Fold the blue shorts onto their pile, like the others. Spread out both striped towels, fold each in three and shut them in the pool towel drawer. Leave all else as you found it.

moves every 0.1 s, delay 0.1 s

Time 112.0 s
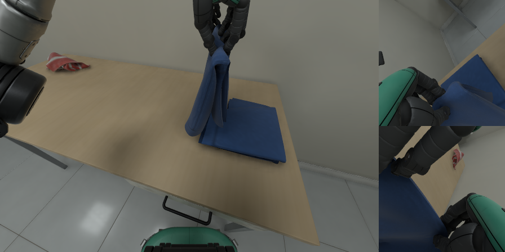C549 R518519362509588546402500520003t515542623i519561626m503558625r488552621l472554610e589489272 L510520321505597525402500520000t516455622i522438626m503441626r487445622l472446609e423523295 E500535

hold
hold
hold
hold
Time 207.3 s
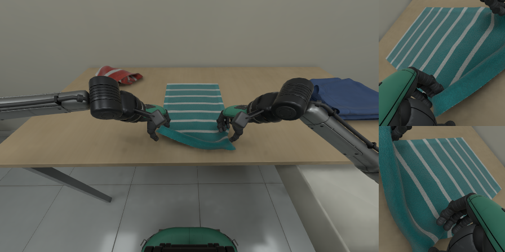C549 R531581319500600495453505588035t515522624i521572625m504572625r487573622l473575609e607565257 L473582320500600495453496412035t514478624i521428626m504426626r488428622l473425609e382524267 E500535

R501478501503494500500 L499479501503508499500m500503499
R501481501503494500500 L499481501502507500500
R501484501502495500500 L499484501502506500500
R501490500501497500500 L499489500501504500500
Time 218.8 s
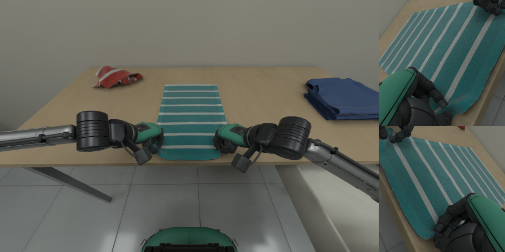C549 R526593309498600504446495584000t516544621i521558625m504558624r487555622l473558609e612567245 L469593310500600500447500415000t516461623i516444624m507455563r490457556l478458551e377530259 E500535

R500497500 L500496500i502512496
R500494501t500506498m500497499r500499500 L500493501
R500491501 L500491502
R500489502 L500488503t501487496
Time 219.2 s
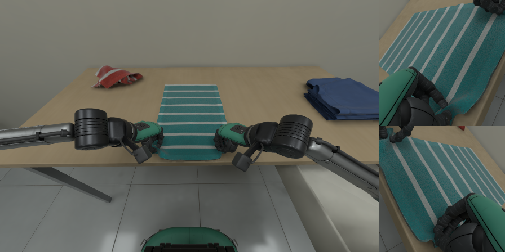C549 R526591309498600504446495584000t516547620i521555624m504557624r487555622l473557609e612567246 L469591310500600500447500415000t516462623i516444624m507455563r490457556l478458551e377529259 E500535

R500487503i499495498l500499500 L500487503i502512495
R500486504 L500487503
R500487504 L500487503t501487495i502513495
R500489503 L500489503
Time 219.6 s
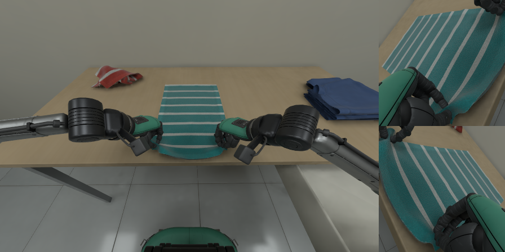C549 R526586311498600504446495584000t516547621i521555624m504557624r487554622l473556609e611566249 L469585311500600500447500415000t516461623i516444624m507455563r490457556l478458551e377527259 E500535

R500492503 L500492502
Re501496502 L500495501
R500499500
L500500500
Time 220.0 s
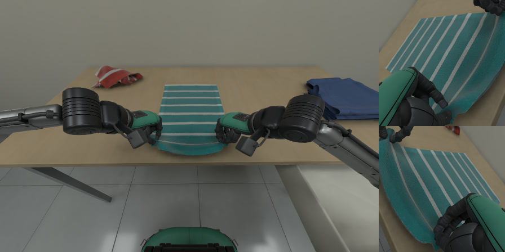C549 R526583312498600504446495584000t516547621i521555624m504557624r487554622l473556609e611565251 L469583312500600500447500415000t516461623i516444624m507455563r490457556l478458551e377526259 E500535

hold
hold
hold
R500495503500501500500 L500495503
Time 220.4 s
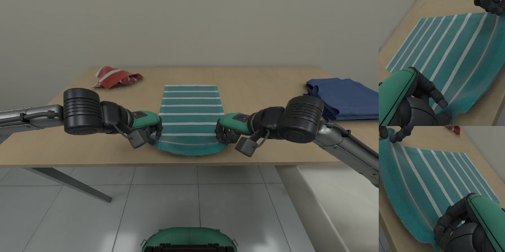C549 R526583312498600504446495584000t516547621i521555624m504557624r487554622l473556609e611565251 L469583312500600500447500415000t516461623i516444624m507455563r490457556l478458551e377527259 E500535

R500490507 L500490506
R500486510499502500500 L500486510500499500500
R501485512498502499500 L501485512
R501484514498503499500 L501484514500498500500
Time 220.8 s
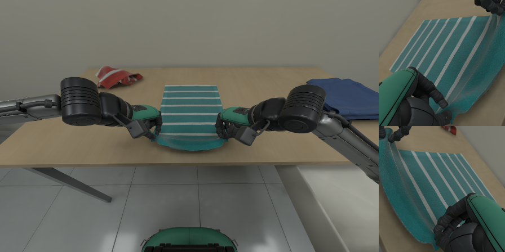C549 R526579315498600503448496585000t516547621i521555624m504557624r487554622l473556609e609566254 L469579315500600500448500415000t516461623i516444624m507455563r490457556l478458551e378526260 E500535

R501484516498503499500 L501484515
R500485516499503499500 L501484516500498500500e504491507
R500487516499503499500 L500487515500498500500e505492507
R501489517499503499500 L500489516500497500500e506494508
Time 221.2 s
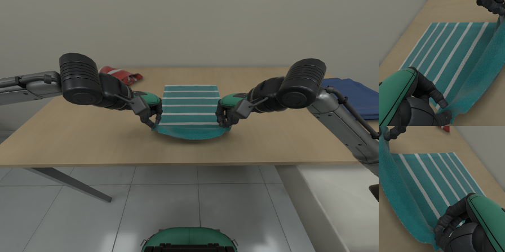C549 R526572322500600500452499588000t516547621i521555624m504557624r487554622l473556609e603564264 L470572323500600500450500413000t516461623i516444624m507455563r490457556l478458551e380522264 E500535

R501490517499503499500 L501490517500497500500e508495510
R500490518499503499500 L501490518499497500500e508494510
R500491519499504500500 L501491519499496500500
R501492520499504500500 L501492519499496500500
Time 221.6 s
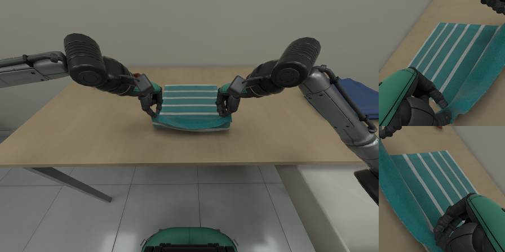C549 R527568330500600498456502590000t516547621i521555624m504557624r487554622l473556609e599563270 L470568330500600498455499411000t515461623i516444624m507455563r490457556l478458551e384520268 E500535

R501494519498504500500 L500494520498496500500
R501495520498504500500 L500495520498496500500
R500497521498503500500 L501497520498496500500
R501500521498503500500 L501500521498496500500
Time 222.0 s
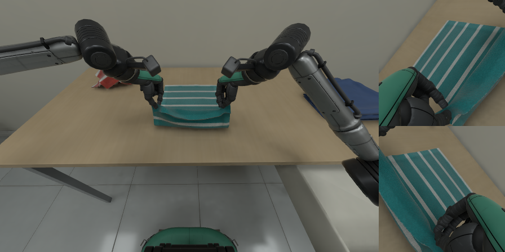C549 R527566337500600495461504592000t516547621i521555624m504557624r487554622l473556609e596561274 L470566338500600496459496409000t515461623i516444624m507455563r490457556l478458551e387519272 E500535

R501502521498504500500 L501503522497496500500
R501506522497504500500 L501506522497496500500
R501509523497504499500 L501508523497496501500e515499514
R501511523497504499500 L501510523497497501500e516499514
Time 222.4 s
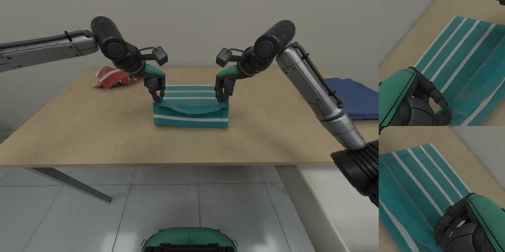C549 R528568348500599490466509594000t516547621i521555624m504557624r487554622l473556609e590560279 L471568348500600490465491407000t515461623i516444624m507455563r490457556l478458551e394519279 E500535

R502511522497504500500 L501511522497497500500
R501511520497504500500 L501512519497497500500
R501511517497503500500 L501512516497497500500
R500511515497502499500 L501511515497497500500
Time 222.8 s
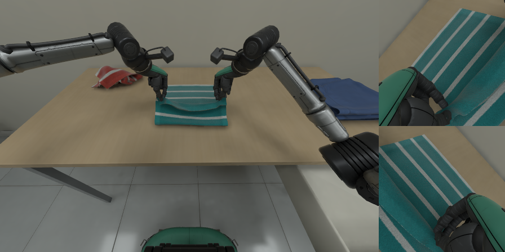C549 R528573355500599485471514595000t516547621i521555624m504557624r487554622l473556609e586559282 L471572356500599486469486406000t515461623i516444624m507455563r490457556l478458551e398520283 E500535

R500512513498502499500 L500512513497497501500
R501513512498502500500 L500513512497498501500
R501514511498502500500 L500514511497498500500
R500514511497502500500 L501515511498498500500
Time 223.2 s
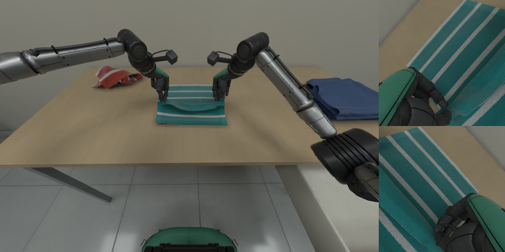C549 R529578361500598481473518595000t515547621i521555624m504557624r487554622l473556609e582559284 L472578361500598481472481406000t515461623i516444624m507455563r490457556l478458551e404522287 E500535

R500514510498502500500 L501514510498499501500
R500513509498501499500 L500513509498499501500
R501512507498501499500 L500511507498499500500
R500509505499501500500 L500509505
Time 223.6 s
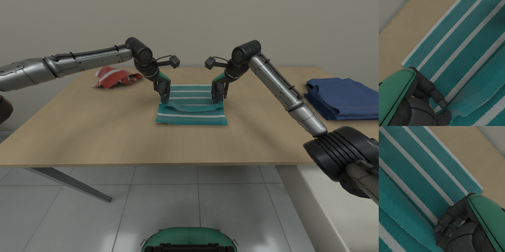C549 R529584365500597477476522594000t515547621i521555624m504557624r487554622l473556609e579559286 L472584365499597477474478406000t515461623i516444624m507455563r490457556l478458551e408525289 E500535

R500507503 L501507503499499500500
R500504501 L500503502e503498501
R500501500 L500501500t502486495
hold
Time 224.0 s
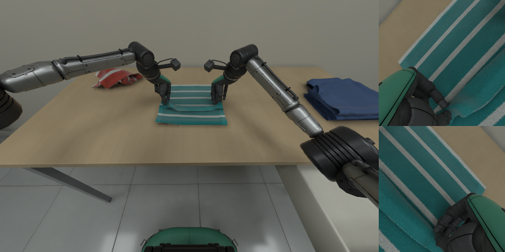C549 R529587366500597477476523594000t515547621i521556624m504557624r487554622l473556609e578559286 L472587367500597476475476406000t515461623i516444624m507455563r490457556l478458551e410526291 E500535

hold
R500499500499500500500 L500500498i502513495
L500500496
L500499495
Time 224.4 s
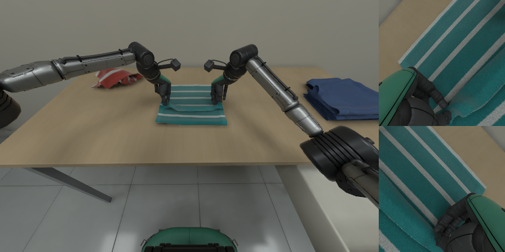C549 R529587366500597476476523594000t515547621i521556624m504557624r487554622l473556609e578559286 L472587366500597476475476406000t515461623i516444624m507455563r490457556l478458551e410526290 E500535

Rt501505498 L500499495
R500500499501500500500t501503499i500496499m501498500 L500499497
Rt501502500i500497499 L500499499501500500500t502487495i502512495
R501499499502500500500t500498501i500498500m501500500r500501500l499501500 L500499499502500500500t501491497i501508497m500500502r500501502l500501501
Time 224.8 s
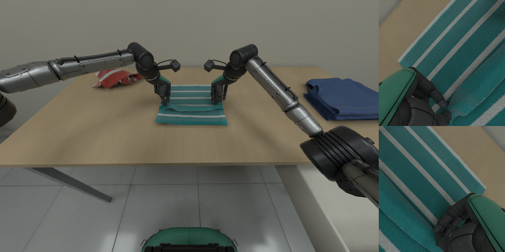C549 R529587366500597477476523594000t516546621i521556624m504557624r487554622l473556609e578559286 L472587365500597476475477406000t515461623i516444624m507455563r490457556l478458551e409526290 E500535

R500498499503500500500t500492502i500502500m500503500r500505500l499505500 L500499499503500500500t501500500i500501500m500501507r500501504l501501503
R500498499504501500500t499485503i500507501m500507501r500509500l499509500 L500498499504499500500t500508501i499493501r500503508l501503506
R500498499505501500500t500490503i500504501m499503501r500505500l500506500 L500498499505499500500t500507501i499494501m500501509r500501505l501502507
R500498499505500500500t500489502i500508501m500506501r500508500l500508500 L500498499505499500500t500511501i499489501
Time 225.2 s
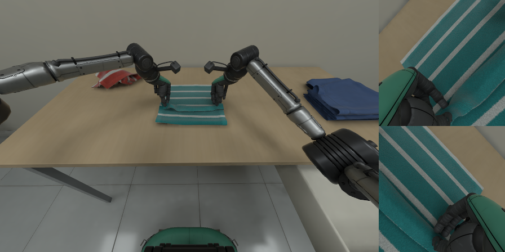C549 R529586366500598481477518596010t515536624i521560625m504561625r487560621l472562609e579560285 L472586365500598481476482405002t515466624i516441625m507456569r490459562l479461556e407525289 E500535

R500498499505500500500t500496500i500502500m500502500r500503500l500502500 L500498499505499500500t500504500i499497500r500500502
R500497499505500500500t500492500i500507500m500507500r500507500l500507500 L500498499505499500500t500506500i500494500
R500497499506500500500t500499500i500501500m500501500r500501500l501500500 L500498499506499500500t500501500i500499500r500500502
R500498498506500500500t500495500i500505500m500505500r500505500l500505500 L500497499506499500500t500506500i500493500r500500502
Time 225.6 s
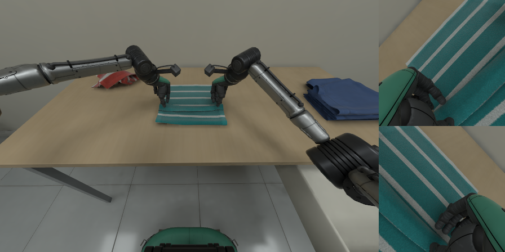C549 R529585366500599489477511597024t515528625i521566625m504566625r487567622l472569609e581562283 L472586365500599488477489403013t515473624i515433625m507457574r490459564l479461559e405525288 E500535

R500499498505501500500t500499500i500501500m500501500r500501500l500501500 L500497498505500500500t500502500i500498500
R500498499505501500500t500493500i500507500m500507500r500507500l500507500 L500498499505500500500t500507500i500493500r500501501
R500498499504500500500t500498500i500501500m500501500r500501500l500501500 L500499499505499500500t500502500i500498500
R500499499504500500500t500494500i500506500m500506500r500506500l500506500 L500499499504499500500t501507500i500493500
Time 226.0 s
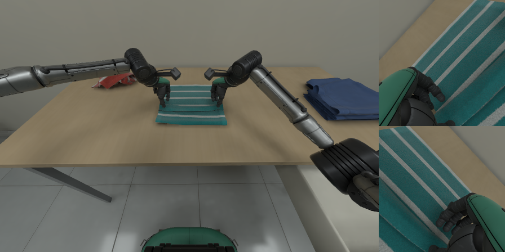C549 R529585366500600497478503597033t515523625i521571626m504571626r487572622l473573609e584564280 L472585364500600497478498402022t515479624i515427625m507457574r490460566l479461559e402525286 E500535

R500499500503500500500t500491500i500508500m500508500r500508500l500508500 L500499499503499500500t501507500i500494500
Rt500492500 Lt500506500
L500499500
hold
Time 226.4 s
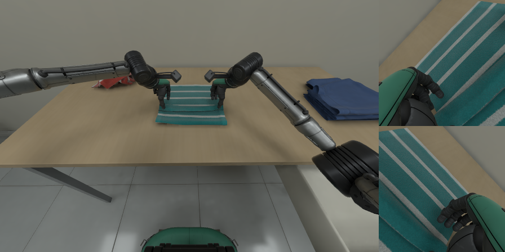C549 R529585366500600500478500597048t515515625i521578626m504579626r487579622l473581609e585564280 L472585364500600500479500402031t515485624i515421625m507457574r490460566l479461559e401525285 E500535

Rl500501500
R500499499501500500500 L500500499501500500500
R499500495505501501500 L501500497504500500500e497498498
R498501491509501502500e513507488 L502501495508500499500e493499495
R497502489511501503500e515509484 L504501493512499498500
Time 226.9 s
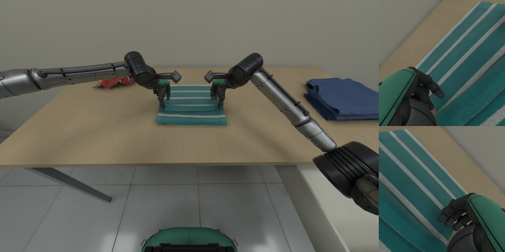C549 R529585365500600503478497598050t515514625i521579626m504579626r487580622l473582609e586565279 L472585364500600502479502402032t515485624i515421625m507457574r490460566l479461559e401524285 E500535

R496502489512501503500e514510482 L505502492513499497500
R496502489513502503500 L505503492513499497500
R497503490512502503500 L504504494512499498500
R497504492509501502500 L503504495510500498500
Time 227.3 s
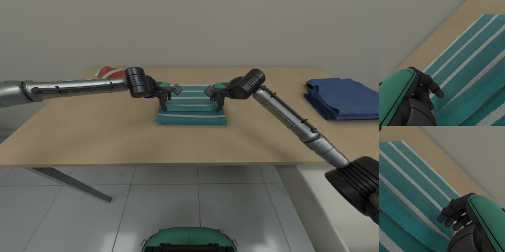C549 R527585362496598521481479596050t515514625i521579626m504579626r487580622l473582609e592569271 L474585362504598520481521404032t515485624i515421625m507457574r490460566l479461559e397527282 E500535

R498504495506500501500 L502504497507500499500
R499504499503500501500 L501504500
R500505504 L501505504
R500505507 L500505507
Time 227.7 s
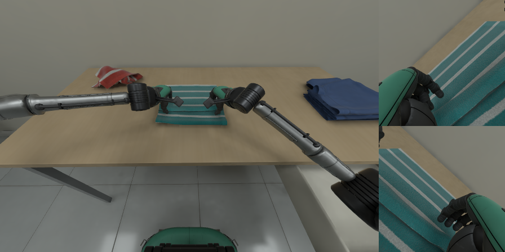C549 R526587360494595531482469593050t515514625i521579626m504579626r487580622l473582609e594572267 L475587361506595531481531407032t515485624i515421625m507457574r490460566l479461559e395530281 E500535

R500504508 L500504508
R500501509 L500501509
R500500510 L500500510
R500500512 L500500512
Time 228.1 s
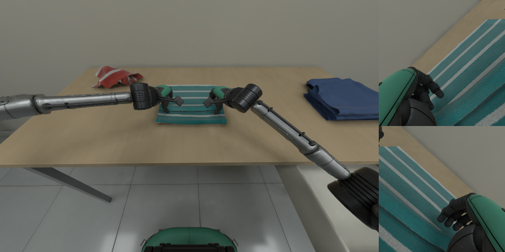C549 R526589363494595530482469593050t515514625i521579626m504579626r487580622l473582609e593572268 L475589364506595530481531407032t515486624i515421625m507457574r490460566l479461559e397531282 E500535

R500500513 L500500513
R500500514 L500499514e507497505
R500500515 L500499515e507497505
R500499516 L500499516e508499506
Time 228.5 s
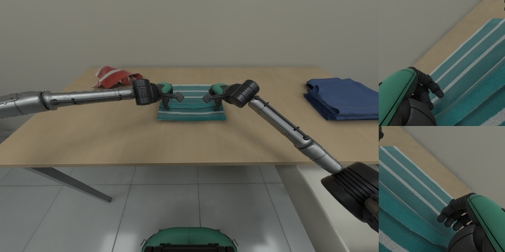C549 R526589369494595530482469593050t515514625i521579626m504579626r487580622l473582609e590572271 L475589370505595530481530407032t515486624i515421625m507457574r490460566l479461559e399531284 E500535

R500500516t500500499 L500501516e507500505
R500500516 L500500516
R500499516 L499499516
R500499515 L500499515
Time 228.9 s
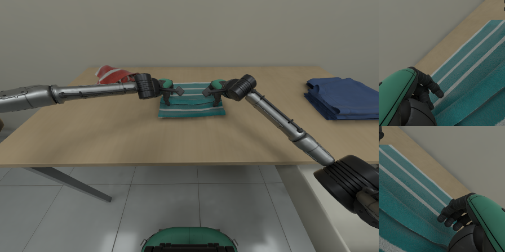C549 R526588376494595530482469593050t515514624i521579626m504579626r487580622l473582609e587570274 L475589377505595530481531407032t515486624i515421625m507457574r490460566l479461559e403530287 E500535

R500499515 L500499515
R500500514 L501500514
R500500513 L500500513
R500500511t500500501 L500500511
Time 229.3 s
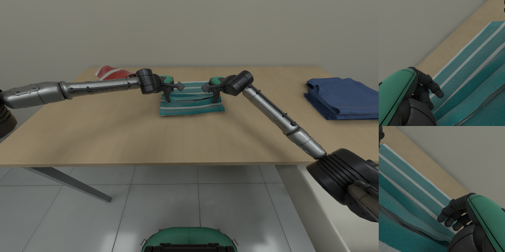C549 R526588382494595530482469593050t515514624i521579626m504579626r487580622l473582609e583569278 L476588383505595530481531407032t515486624i515421625m507457574r490460566l479461559e407530289 E500535

R500499510 L500498510
R500495509 L500495509
R500490508 L500490508e505492502
R500484507t500501500 L500484507
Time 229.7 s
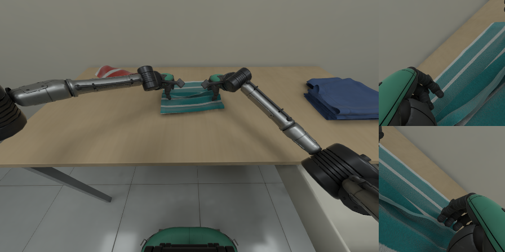C549 R526588386494595530482469593050t515514625i521579626m504579626r487580622l473582609e580567280 L476588387505595530481531407032t515486624i515421625m507457574r490460566l479461559e410531290 E500535

R501480506 L500480505
R500481504 L500481504500500499500
R500484504 L500484503
R500492502 L500491502
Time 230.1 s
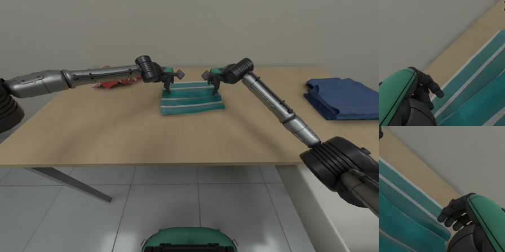C549 R526581389494595530482469593050t515514625i521579626m504579626r487580622l473582609e579564283 L475581390506595530482531407032t515486624i515421625m507457574r490460566l479461559e411527291 E500535

hold
R500499499
L500499500
hold
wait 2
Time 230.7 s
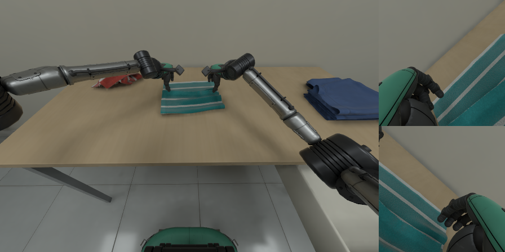C549 R526579390494595530482469593050t515514625i521579626m504579626r487580622l473582609e579563284 L476579391506595530482531407032t515486624i515421625m507457574r490460566l479461559e411526291 E500535

hold
L500499499
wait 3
R500500496e505499499 L501500493
R500500492 L501500485
R501501488 L501501479
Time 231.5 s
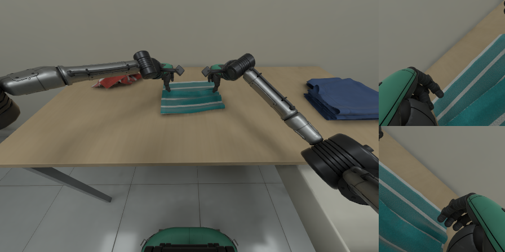C549 R526579389494595530482469593050t515514625i521579626m504579626r487580622l473582609e579563283 L476578389506595530482531407032t515486624i515421625m507457574r490460566l479461559e410526290 E500535

R501501486 L501501476e486498492
R501502486 L502503474e487497492
R502503486 L502503474
R501504486 L502504475
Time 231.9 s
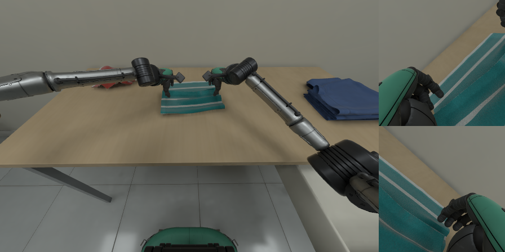C549 R527580383494595531482469593050t515514625i521579626m504579626r487580622l473582609e583565281 L476580379506595531482531407032t515486624i515421625m507457574r490460566l479461559e404526287 E500535

R501504486 L501504478
R501504489 L501504482
R500505491 L502505486
R500505494 L501506491
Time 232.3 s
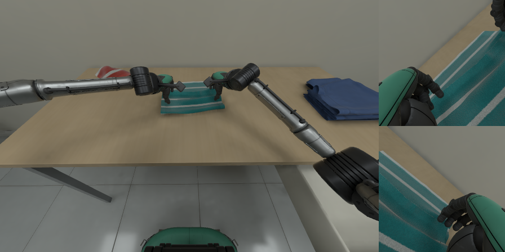C549 R527582378494595531482469593050t515514625i521579626m504579626r487580622l473582609e586567277 L477581370506595531482531407032t515486624i515421625m507457574r490460566l479461559e400527285 E500535

R500506495 L500507494
R500509496 L500509495
R500510496 L500510496
R500510496 L500510497e501502501
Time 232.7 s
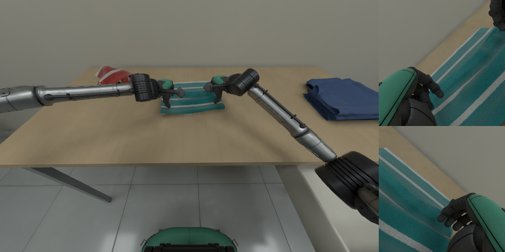C549 R527585376494595530482469593050t515514625i521579626m504579626r487580622l473582609e587569275 L477585367506595530482531407032t515486624i515421625m507457574r490460566l479461559e399529284 E500535

R500510497 L501510497
R500509498 L501508498
R500506499 L500506499
L500503499
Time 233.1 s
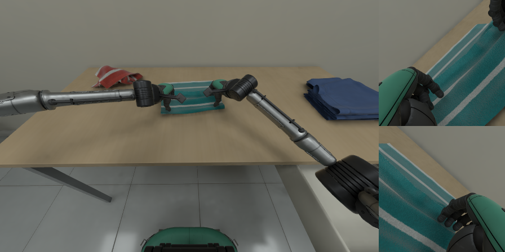C549 R527588375494595530482469593049t515515625i521579626m504579626r487580622l473582609e588570274 L477589366506595530482531407032t515486624i515421625m507457574r490460566l479461559e399530284 E500535

Rt500499500
L500500500
hold
Rt499498500
hold
R500501497t499497500 L500500498
R500501491 L500500494t500501500
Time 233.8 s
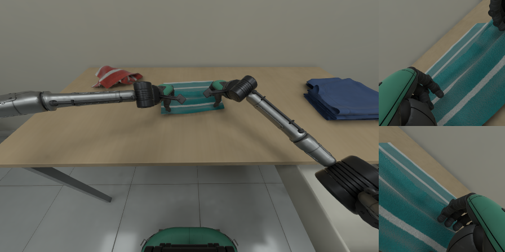C549 R527589375494595530482469593049t515515624i521579626m504579626r487580622l473582609e588570274 L477589366506595530482531407031t515485624i515421625m507457574r490460566l479461559e399530284 E500535

R500501487 L499500490
R500500484 L499500488
R500501483t500496500 L499500487
R500501482 L499500487
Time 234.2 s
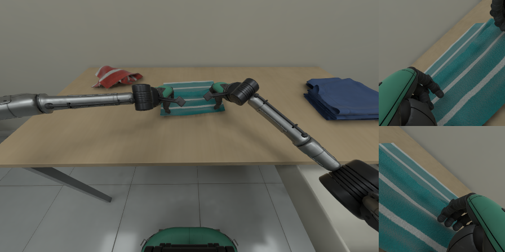C549 R527589370494595531482469593049t515515624i521579626m504579626r487580622l473582609e590572271 L477589363506595530482531407031t515485624i515421625m507457574r490460566l479461559e397530283 E500535

R500501481 L499500487
R499501480e510500491 L499500486e495497496
R499501480t501496500 L500500485t501502500
R499501480 L500500485
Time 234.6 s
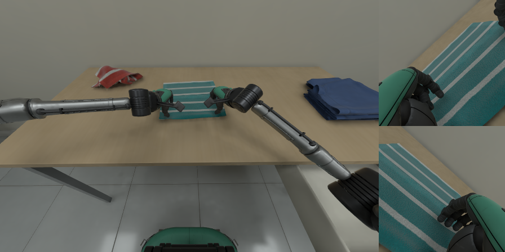C549 R527589362494595531482469593049t514515624i521579626m504579626r487580622l473582609e594572267 L476589357506595530482531407031t515485624i515421625m507457574r490460566l479461559e395530281 E500535

R500501479 L499500485
R499501479 L499500485t500502500
R499501480 L499500486
R500501481 L499500487
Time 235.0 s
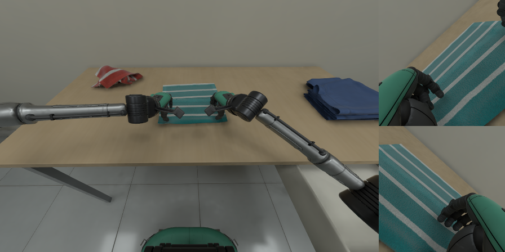C549 R526589353494595531482469593049t515515624i521579626m504579626r487580622l473582609e598573262 L476589350506595530482531407032t516486624i515421625m507457574r490460566l479461559e391531278 E500535

R500501482t500495501 L499500487
R499501483 L499500487
R499501484 L499500489t499501500
R500501486 L500500490
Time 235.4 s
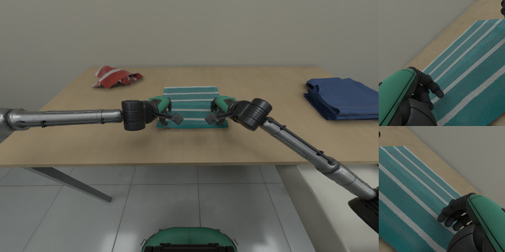C549 R526589346494595531482469593049t515515625i521579626m504579626r487580622l473582609e600573259 L476589345506595530482531407032t516486624i515421625m507457574r490460566l479461559e390531276 E500535

R500501488 L500500492
R500502490 L500500493e499497499
R500502492 L500500495
R500501495t501495500 L500500496
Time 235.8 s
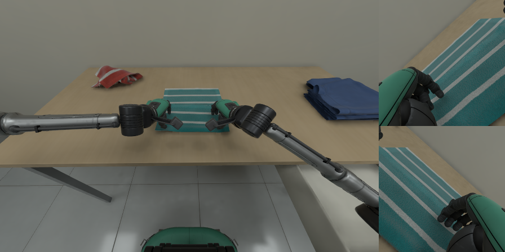C549 R526589341494595531482469593050t515514625i521579626m504579626r487580622l473582609e602573256 L475589342506595530482531407032t515486624i515421625m507457574r490460566l479461559e389531275 E500535

R500499497 L500498498
R500495499 L500494500
R500488501 L500487501
R499482502t500497499e499493509 L500481502t501500500
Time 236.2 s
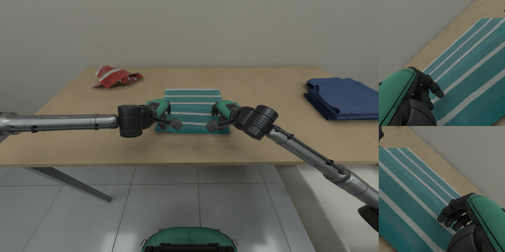C549 R526588340494595530482469593052t516513625i521579626m504579626r487580622l473582609e602573256 L475588340506595530482531407032t515486624i515421625m507457574r490460566l479461559e388530275 E500535

R500480502t499501500 L500480502
R500482502t499504500 L500483502t500499500
R500488502 L500488501
R500494501 L500494501
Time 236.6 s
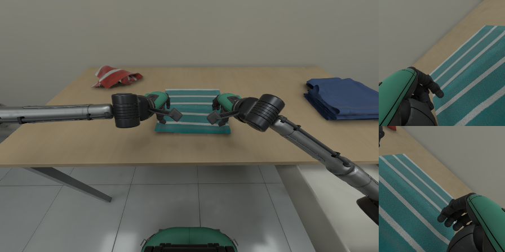C549 R526581341494595531482469593052t515512625i521579626m504579626r487580622l473582609e602571259 L475581341506595530482531407033t515486624i515421625m507457574r490460566l479461559e388527274 E500535

hold
hold
hold
B502500500
B508500500
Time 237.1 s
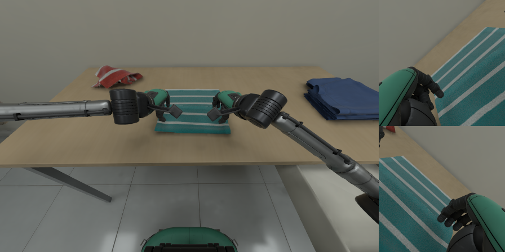C549 R526579341494595531482469593050t515514625i521579626m504579626r487580622l473582609e601570260 L475579342506595530482531407032t515486624i515421625m507457574r490460566l479461559e388527274 E500535

B517500500
B525500500
B531500500
B533500500
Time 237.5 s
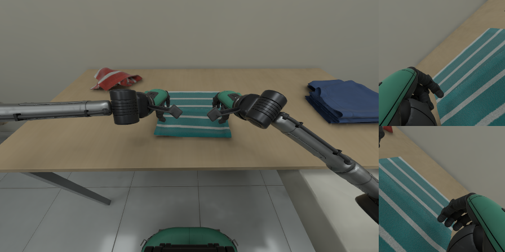C549 R526579341494595531482469593050t515514625i521579626m504579626r487580622l473582609e601570262 L475579342506595530482531407032t515486624i515421625m507457574r490460566l479461559e388527276 E500535

B531500500
B527500500
B520500500
B512500500
